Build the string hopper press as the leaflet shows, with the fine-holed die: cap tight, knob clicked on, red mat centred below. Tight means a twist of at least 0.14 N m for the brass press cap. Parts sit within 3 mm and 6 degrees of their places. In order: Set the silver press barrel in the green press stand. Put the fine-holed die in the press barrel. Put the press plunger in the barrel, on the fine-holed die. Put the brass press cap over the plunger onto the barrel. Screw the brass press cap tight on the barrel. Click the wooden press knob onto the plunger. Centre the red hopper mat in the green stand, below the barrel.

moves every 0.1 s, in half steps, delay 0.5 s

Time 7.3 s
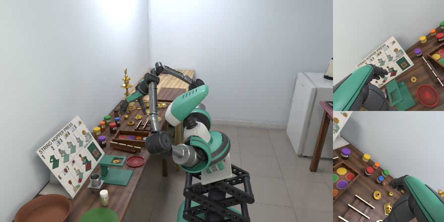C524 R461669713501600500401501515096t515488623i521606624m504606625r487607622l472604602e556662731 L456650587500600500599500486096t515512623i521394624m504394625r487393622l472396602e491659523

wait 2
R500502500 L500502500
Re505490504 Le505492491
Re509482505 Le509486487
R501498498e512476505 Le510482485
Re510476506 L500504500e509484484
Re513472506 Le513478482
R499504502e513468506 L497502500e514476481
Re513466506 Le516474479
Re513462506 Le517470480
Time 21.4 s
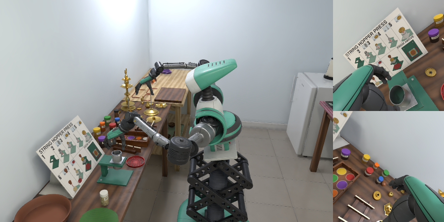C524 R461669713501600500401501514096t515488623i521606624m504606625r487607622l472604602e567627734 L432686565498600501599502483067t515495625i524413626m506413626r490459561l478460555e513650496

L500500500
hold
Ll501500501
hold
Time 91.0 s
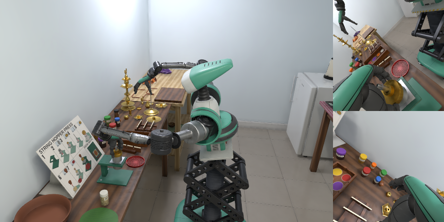C524 R458669716501600500401501517096t515488623i521606624m504606625r487607622l472604602e564628735 L433699565500600501447501415053t516489624i524421625m506421625r490458556l478458551e491648512

L503500497496584499500e487454555
L501500496497560500500e495462536
L501500496497534500500t495484498m501505499
L499500492
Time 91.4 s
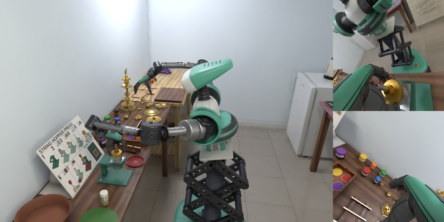C524 R458669716501600500401501517096t515488623i521606624m504606625r487607622l472604602e564628735 L433699566501600502403502476052t516489624i523420625m506423625r490457556l478458551e481646528

hold
hold
hold
Rr500499500
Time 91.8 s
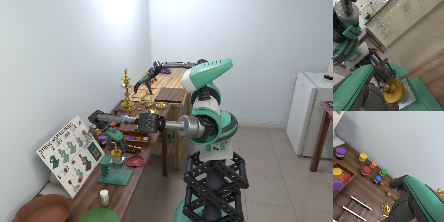C524 R459669716501600500401501517096t515488623i521606624m504606625r487607622l472604602e564627735 L434699567502600500402502522050t515487624i522419625m506424625r490457556l478458551e479639536

Ri501500500m501500500r500480501l501492504
Ri502500500m502500500r501448487l503463506
Rr502437457l507439486
Ri502500500r502457447l506445457
Rr502485460l504473453
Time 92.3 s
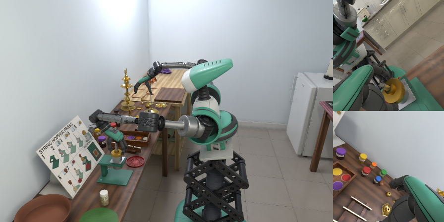C524 R458669716501600500401501517096t515488623i521606624m504606625r487606622l472604602e564627735 L434699566502600500403502523051t514487624i523419625m505424625r490457556l478458551e479639536

Rr501498486l501496471
Rr500500498l500501493
Rr500500497l501500497 Lt499489499i500508500m501504499
L498498493t500496500i500503500m500501500
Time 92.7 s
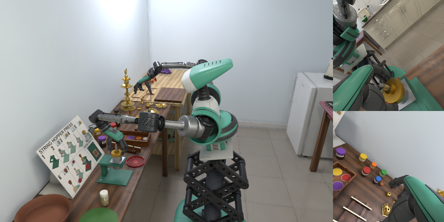C524 R458669716501600500401501517096t515488623i523605624m506606625r489541584l478543590e564627735 L434699566502600500403502523051t513487624i523419625m505423625r490457556l478458551e479639536

Rr500500498 Lt500501500i500499500m500499500
Rr500500499 L500498494t500501500i500499500m500499500
L500494494t500502500i500498500m500499500e500492500
L501476496500498500500t501502500i500497500m500498500e508474507
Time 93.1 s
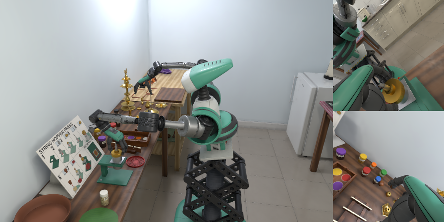C524 R458669716501600500401501517096t515488623i524605624m506606625r490540568l479539561e564627735 L434699566502600499403502523051t513487624i523419625m505423625r490457556l478458551e479639536

L504458495500492500500t501505500i500494500m501494500r500501501l500501501e512460508
L509454489500472500500t502510500i500490500m501487500r500501502l501502504e514470491
L516464479500452500500t501508500i501492500r500502506l500501503e517500456
L519474472500438500500i501496500r500501504l501502506e521518433
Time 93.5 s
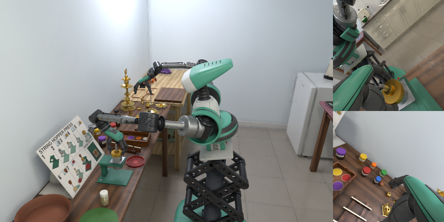C524 R458669716501600500401501517096t515488623i524605624m506606625r490540567l479539560e564627735 L433699565502600499403502523056t513490624i523418625m505421626r490457556l478458551e479638536

L519482469500434500500r500501507l500501503e529516430
L519484469501432498500l500500503e538508432
L521482470501432498500t501500500r500501503l500500502e543514429
L522480472500432500500r500500502
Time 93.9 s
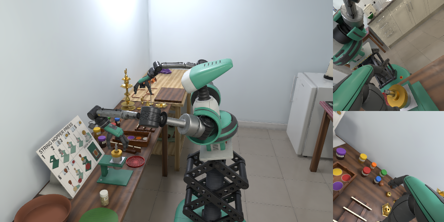C524 R458669716501600500401501517096t515488623i524605624m506606625r490540566l479539560e564628735 L435690563502600499400502503074t514498624i523408626m506410626r490458559l478459554e482633533

L521482470500432500500
L521484470500432500500l501500501
L521484470500432500500
L521482470500432500500
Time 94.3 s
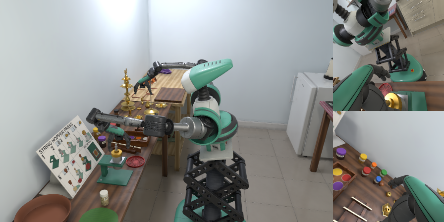C524 R458669716501600500401501517096t515488623i524605624m506606625r490540566l479539560e564628735 L440686556502600500414502448077t515499624i524407626m506407626r490460565l478460558e490636517

L521482470500432500500
L521482470500432500500
L522482472501432498500
L521482473501432498500
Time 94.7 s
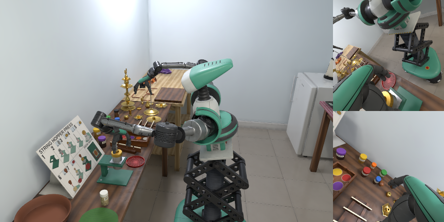C524 R458669716501600500401501517096t515488623i524605624m506606625r490540566l479539560e564627735 L444683550501600501446501416077t515499624i524407626m506407626r490459566l479460559e503640503

L519484472500432500500
L519484472500432500500
L522484472500432500500
L522482472500432500500
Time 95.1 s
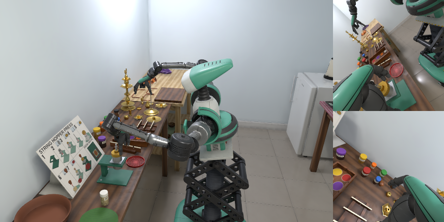C524 R458669716501600500401501517096t515488623i524605624m506606625r490540566l479539560e564627735 L448679544500600501494501400077t515499624i524407626m506407626r490459566l479460559e518649492

L519484472501432498500
L519484472500432497500
L519484472500432497500
L521484473498432499500
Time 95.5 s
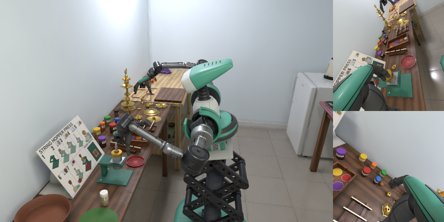C524 R458669716501600500401501517096t515488623i524605624m506606625r490540566l479539560e564627735 L452676538499600501544501410077t515499624i524407626m506407626r490459566l479460559e531661487

L521484473500434500500
L519484475501438498500e506512502
L517486478500442497500
L511490481498456499500
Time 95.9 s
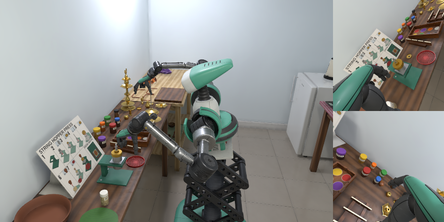C524 R458669716501600500401501517096t515488623i524605624m506606625r490540566l479539560e564627735 L456672531500600500583501444077t515499624i524407626m506407626r490459566l479460559e540668487

L508492488498470499500
L505496494
L501498498500496500500
hold
